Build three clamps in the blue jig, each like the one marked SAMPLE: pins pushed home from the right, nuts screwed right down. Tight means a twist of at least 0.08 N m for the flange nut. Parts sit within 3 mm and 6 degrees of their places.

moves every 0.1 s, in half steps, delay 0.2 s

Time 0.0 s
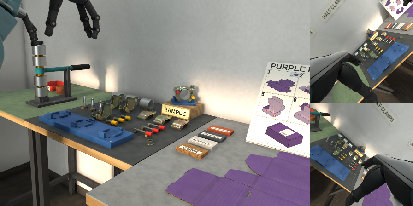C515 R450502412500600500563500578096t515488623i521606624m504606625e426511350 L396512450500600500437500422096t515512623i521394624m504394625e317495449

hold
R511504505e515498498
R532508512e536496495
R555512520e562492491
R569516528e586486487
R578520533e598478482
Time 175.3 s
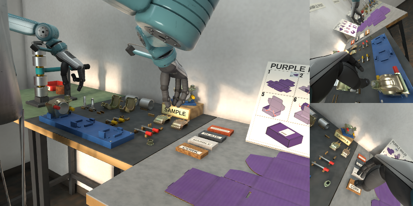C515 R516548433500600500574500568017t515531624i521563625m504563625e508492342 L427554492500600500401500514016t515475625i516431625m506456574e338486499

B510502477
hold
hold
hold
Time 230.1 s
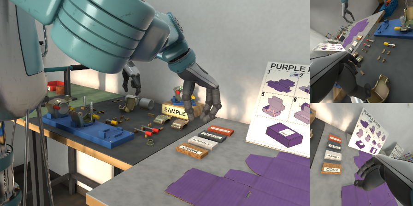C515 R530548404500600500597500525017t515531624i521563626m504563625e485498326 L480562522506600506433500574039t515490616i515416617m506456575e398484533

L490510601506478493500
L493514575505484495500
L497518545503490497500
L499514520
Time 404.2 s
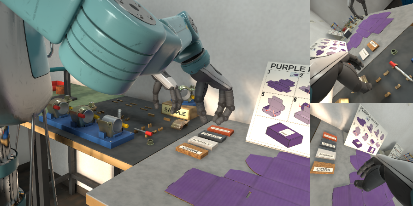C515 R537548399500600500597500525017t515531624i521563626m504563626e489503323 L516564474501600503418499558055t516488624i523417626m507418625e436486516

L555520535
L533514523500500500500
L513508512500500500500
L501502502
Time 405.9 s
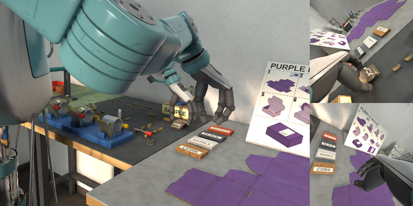C515 R537548399500600500597500525017t515531624i521563626m504563626e489503323 L530577484498600502419498558057t515489624i523417625m507417625e449497498

Lt500496500i500505500m500505500
Lt500496500i500505500m500505500
Li500505500m500505500
Lt499496500i500505500m500502500
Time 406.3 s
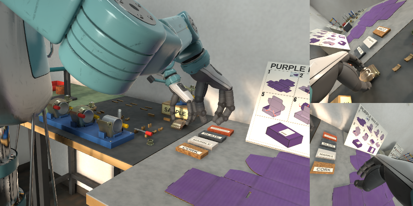C515 R537548399500600500597500525017t515531624i521563626m504563626e489503323 L530577484498600502419498558045t516484624i523423626m506424626e449497498

Lt500497499i500501499m500502499
Lt500491498i500503499m500504498
Lt501485497i500506499m500507498
L500486500t501484497i499507499
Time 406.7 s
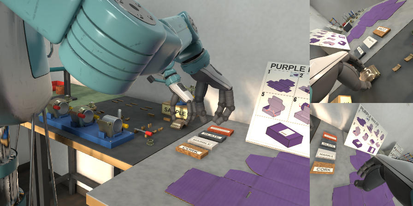C515 R537548399500600500597500525017t515531624i521563626m504563626e489503323 L530577484498600502419498558042t515483624i524426625m506426625e449497498

L499458498i499508499m499508498
L484438490500498500500m499509498e480454555
L456436470501498502500
L429444455501498504500
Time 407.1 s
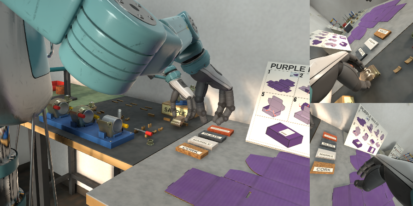C515 R537548399500600500597500525017t515531624i521563626m504563626e489503323 L530572483498600502419498558040t515481624i523426625m506426625e448495501

L417452445501498504500
L414458441500498506500
L412460440500500506500
L412460440503500505500
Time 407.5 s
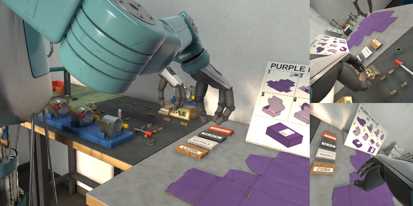C515 R537548399500600500597500525017t515531624i521563626m504563626e488503323 L517561476497600503418495557040t515481624i523426625m506427625e440483515

L412460440503498505500
L414460441500498506500
L414460441500498506500e482490512
L412460440502498507500
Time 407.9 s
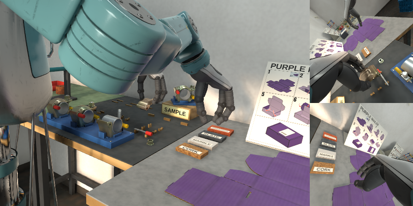C515 R537548399500600500597500525017t515531624i521563626m504563626e488503323 L496552462493600506417491556040t515481624i523426625m506427625e432480521

L412460442
L423482447501500504500
L438520459501500504500
L459546473501500504500
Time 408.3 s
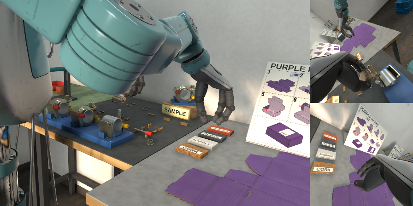C515 R537548399500600500597500525017t515531624i521563626m504563626e489503323 L478544450490599507417488554040t515481624i523426625m506427625e429479523

L483552487
L497540497
L500520500
hold
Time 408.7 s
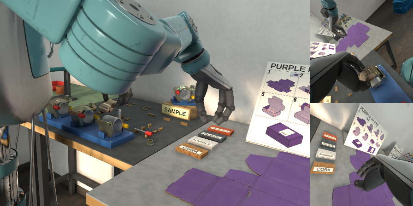C515 R537548399500600500597500525017t515531624i521563626m504563626e489503323 L471552445488599508417486554040t515481624i523426625m506427625e429485521

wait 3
L500498500
hold
hold
L502498501
hold
hold
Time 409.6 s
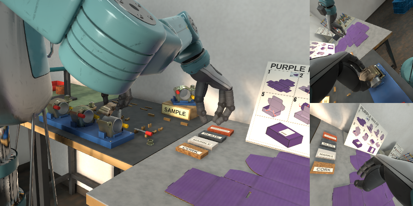C515 R537548399500600500597500525017t515531624i521563626m504563626e489503323 L471554445488599507417486554040t515481624i523426625m506427625e428486520

L500504500496502499500
L500510500494504498500
L499514502496504499500
L499516502
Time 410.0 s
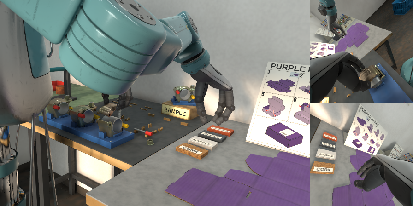C515 R537548399500600500597500525017t515531624i521563626m504563626e489503323 L471555445488599506418487555040t515481624i523426625m506427625e428486520

L500516500
L501514498
hold
L500502500500498500500e504496499
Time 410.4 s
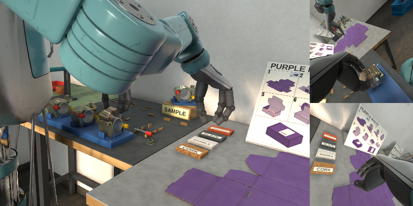C515 R537548399500600500597500525017t515531624i521563626m504563626e489503323 L471558445489599505418488557040t515481624i523426625m506427625e427487520

L501500498500494500500
L501500498499492498500
L500502500496496493500
L497502503492500490500
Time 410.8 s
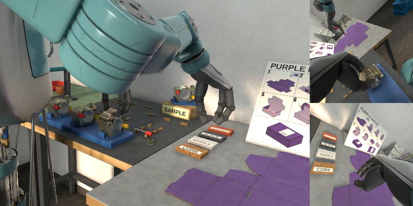C515 R537548399500600500597500525017t515531624i521563626m504563626e489503323 L472559445489599505417488554040t515481624i523426625m506427625e427488520

L497502503491502487500
L497504503491502485500
L498506501
L498510499499502498500
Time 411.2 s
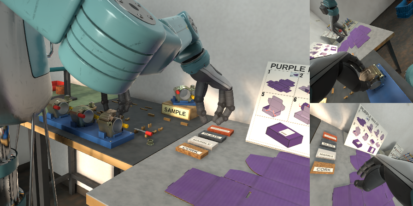C515 R537548399500600500597500525017t515531624i521563626m504563626e489503323 L471559445495600500416496554040t515482624i523427625m506427625e423489521

L500512500500504500500
L500510500
L498506499
hold
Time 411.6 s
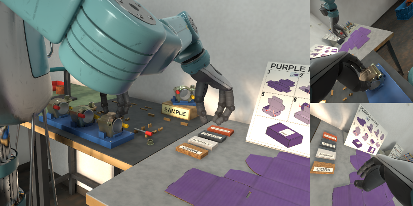C515 R537548399500600500597500525017t515531624i521563626m504563626e488503323 L471562445499600498417500556040t515482624i523426625m506427625e420490522

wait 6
Lt501492499i500504499m500504499
Lt500501500i500501500m500501500
Li500499500m500499500
Lt500501500i500498500m500498500
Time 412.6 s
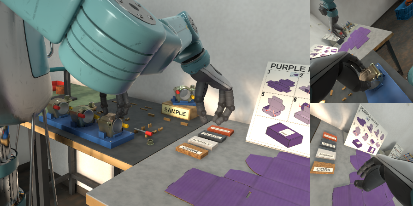C515 R537548399500600500597500525017t515531624i521563626m504563626e489503323 L471562445499600498417500556040t515482624i523426625m506427625e420490522

Lt500501500i500497500m500497500
Lt500502500i500497500m500497500
Lt500506500i500494500m500493500
Lt500504500
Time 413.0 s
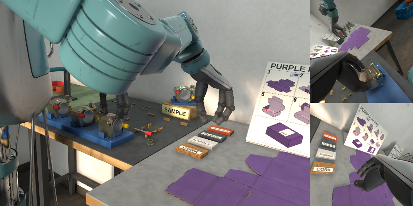C515 R537548399500600500597500525017t515531624i521563626m504563626e489503323 L471562445499600498417500556044t515484624i524425625m506425626e420490522

Li500496500
hold
L500494500
L498478499
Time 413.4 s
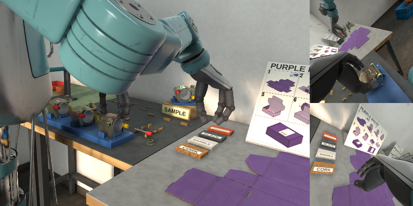C515 R537548399500600500597500525017t515531624i521563626m504563626e489503323 L471562445499600498417500556054t515488624i524419625m506418626e420490522

L500468500
L500468500
L500478500
hold
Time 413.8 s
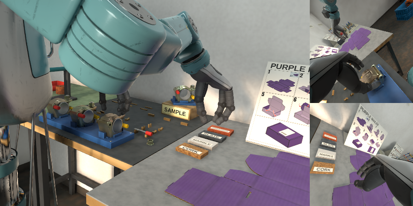C515 R537548399500600500597500525017t515531624i521563626m504563626e489503323 L471558445499600498417500556055t515488624i524418625m506417626e420488523

L500498500499502502500
hold
L500500500500500500500
hold
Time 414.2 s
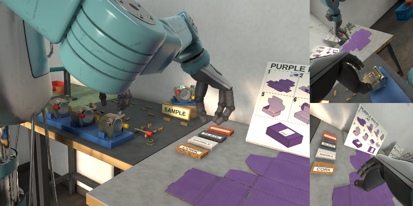C515 R537548399500600500597500525017t515531624i521563626m504563626e489503323 L471555445499600498418500557055t515488624i524418625m506417626e420487523

hold
B499500501
B492498511
B480496528
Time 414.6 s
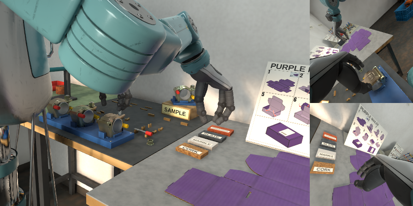C515 R537548399500600500597500525017t515531624i521563626m504563626e489503323 L471555445499600498418500557055t515488624i524418625m506417626e420487523

B469493544
B465492551
L498500499 B468492546
B477495533
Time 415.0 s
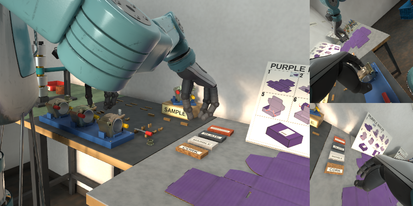C515 R527548408500600500594500535017t515531624i521563626m504563626e487503327 L456555447499600498413500548055t515488624i524418625m506417626e403487520

B490498514
hold
hold
hold
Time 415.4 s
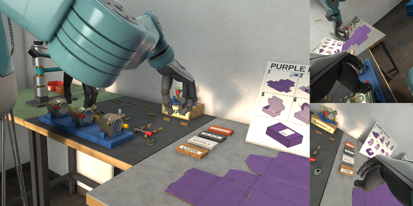C515 R517548414500600500591500542017t515531624i521563626m504563626e484503331 L444555447499600498409500541055t515488624i524418625m506417626e381487515

hold
hold
hold
hold
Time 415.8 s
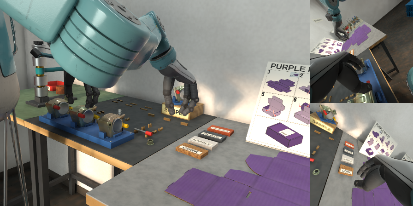C515 R518548413500600500591500542017t515531624i521563626m504563626e484503331 L445555447499600498409500541055t515488624i524418625m506417626e382487515

hold
R492510516502496501500t500496501i500503500m500503500
R484524537504492501500i500504500
R477536556503490503500t500496500m500503500
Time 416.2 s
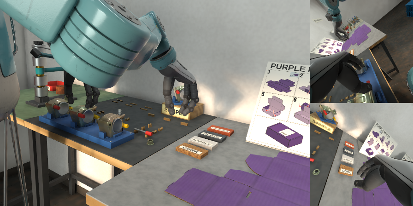C515 R518548414500600500591500542017t515531624i521563626m504563626e484503331 L445555447499600498409500541055t515488624i524418625m506417626e382487515

R474542568503488503500
R470546575506486502500
R468548574508484502500
R470548575508484502500
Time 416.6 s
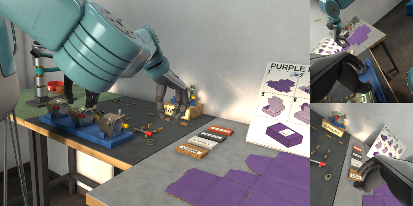C515 R513556426498600502587501550025t515527624i521567626m504567626e482507339 L445555447499600498409500541055t515488624i524418625m506417626e382487515

R470548575505484503500e480508561
R471546573505486503500e480504561
R473540565506488502500e477502556
R479532550506490502500
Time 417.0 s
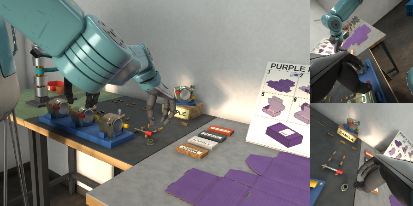C515 R507566442495600506580500559025t515527624i521567626m504567626e477510351 L445555447499600498409500541055t515488624i524418625m506417626e382487515

R485522533504492501500
R492512516
R498504506
hold
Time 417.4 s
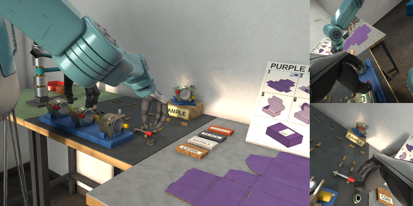C515 R502573452493599509576499565025t515527624i521567626m504567626e473510361 L445555447499600498409500541055t515488624i524418625m506417626e382487515

R500500500
hold
R500510500
R499526502
R497536503
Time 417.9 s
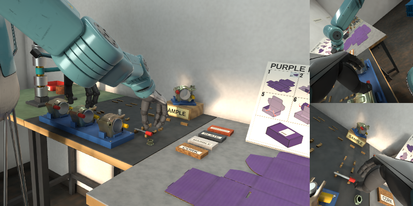C515 R502573452494599509576499565025t515527624i521567626m504567626e472510362 L445555447499600498409500541055t515488624i524418625m506417626e382487515

R497534503
R499524502
R500512500
hold
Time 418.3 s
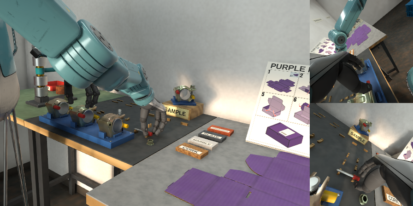C515 R502579453493599509576499565025t515527624i521567626m504567626e470511364 L445555447499600498409500541055t515488624i524418625m506417626e382487515

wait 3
Rt501504500i500497500m500497500
Rt500504501m499497501
Ri501497500m499497500
Rt500505500i500497500m500497500
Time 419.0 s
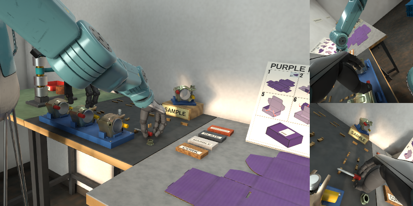C515 R502580453494599509576499565024t515527624i521567626m504566626e469512365 L445555447499600498409500541055t515488624i524418625m506417626e382487515

Rt501507499i500497500m500496500
Rt501507499i500497500m500496500
Rt501508499i500496500m500496500
Rt501508498i500495499m500495498
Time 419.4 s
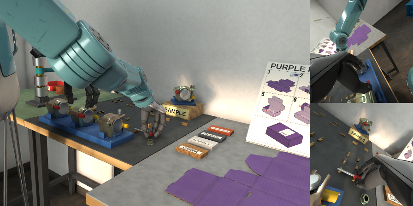C515 R502580453494599509576499565013t515534624i522562626m504561626e469512365 L445555447499600498409500541055t515488624i524418625m506417626e382487515

Rt501509498i499494499m500495499
Rt501510497i499494498m500495498
Rm501496499
Rt501510497
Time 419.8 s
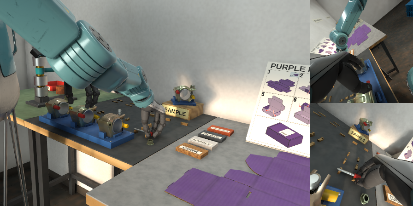C515 R502580453494599509576499565006t515537624i522560626m504556625e469512365 L445555447499600498409500541055t515488624i524418625m506417626e382487515

hold
R502486501t501510497 L510500501498498493500t500494500i500505500m500505500
R502464501 L529498499496494484500
R500438500 L548496498492490473500t500494500i500505500m500505500
R500414500e531480477 L566494494489486464500t500496500i500505500m500505500
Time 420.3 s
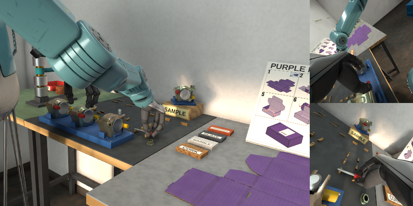C515 R502579453494599509576499565003t514539624i521561626m505553624e469511364 L446555447501600497409502541054t515488624i524419625m506418626e381487515

R494408490498500501500e536476474 L573496496486484459500t500497500i500505500m500505500
R485418469493500504500e533478467 L573496496486484457500t500497500i500505500m500505500
R475442446487500509500 L558502499491488465500t500496500i500505500m500506500
R465472427482498514500 L535512499495492478500i500505500m500505500
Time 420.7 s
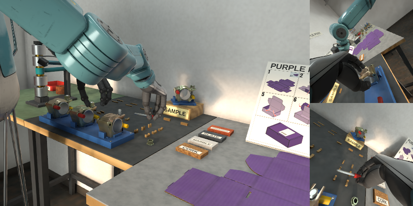C515 R502566453494599509576499565003t514539624i521561626m505553624e475508360 L457554446521598492408522533042t515482624i524425625m506424626e379495512

R458496415477496517500 L517516498497496489500t500496500i500505500m500506500
R455504410477496517500 Lt500496500i500505500m500506500
R461518420480498515500 L502502501t500496500i500505500m500506500
R468542438482498512500 Lt500496500i500505500m500506500
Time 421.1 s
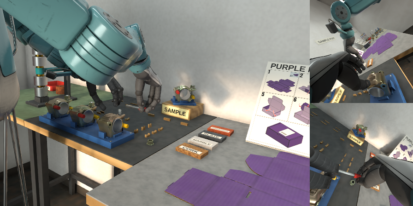C515 R494556438486599497575513565003t514539624i521561626m505553624e480507350 L469556446542590488413543524031t515478624i524432625m506432626e377504506

R481556462490498508500 Lt500496500i500505500m500506500
R490554483495500505500 Lt500496500i500505500m500506500
R499536496 Lt500496500i500505500
R500516500 Lt500495500i500504500
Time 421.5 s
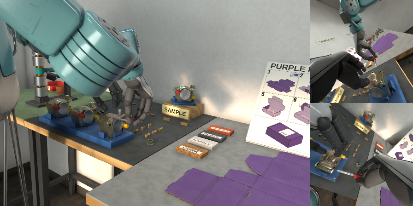C515 R488561425478597486573526564003t514539624i521561626m505553624e479510342 L469556446542590488413544524021t516474624i524437626m506438626e377504506

R500504500 Lt500495500i500503500
Lt499495500
Lt499495500
Lt500497499i500502499m500502499
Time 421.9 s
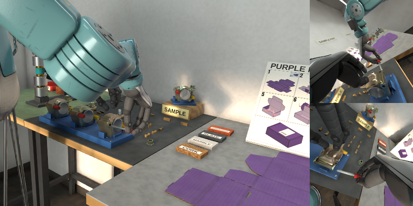C515 R487567423477596485572528563003t514539624i521561626m505553624e478511342 L469556446542590488413544524010t516469624i524443626m506443626e377504506

Lt501494498i500504499m500504498
Lt500499500i500499500m501500500
R502498501 L502500501i500498501
Lm500498501
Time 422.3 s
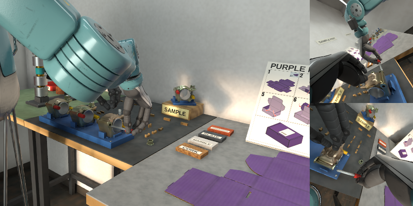C515 R487567423477596485572528563003t514539624i521561626m505553624e477511342 L469556446542590488413544524002t515462624i524445625m506445625e377504506

hold
hold
L500508500
L501518498
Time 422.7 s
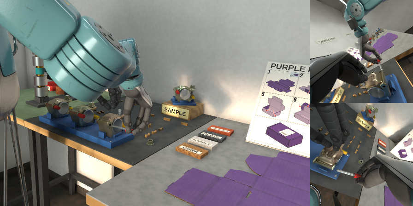C515 R488567423477596485572528563003t514539624i521561626m505553624e478511342 L469556446542590488413544524004t515463624i524443626m506444625e377504506

R498500499500506500500e504498501 L501522498
R494498498500512500500 L500518500
R494498498500514500500 L499512502502500501500
R494500500500512500500 L499510502t500503501
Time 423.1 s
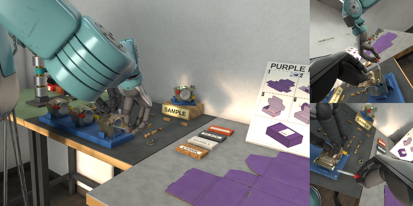C515 R487567423477596485574527561003t514539624i521561626m505553624e478511342 L469559445542590488413544524002t515461624i524443626m506444625e377506505

R493500504500508500500 Lt500505502
R490500506 Lt500506502
R490500508 Lt499507502
R492502506 Lt499508502
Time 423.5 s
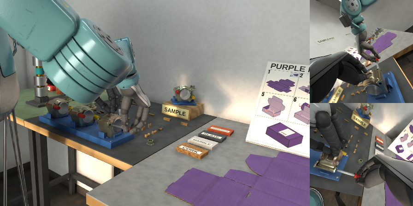C515 R485567424476596487579527555003t514539624i521561626m505553624e477512342 L469559445542590488413544524000t515458623i524443626m506444625e377506505

R495502503 Lt499509502
Rt502505499
Rt503508498m499498499 Lt499509503
Rt503509498i500494499 Lt499510503
Rt504510497i500494498m500497498
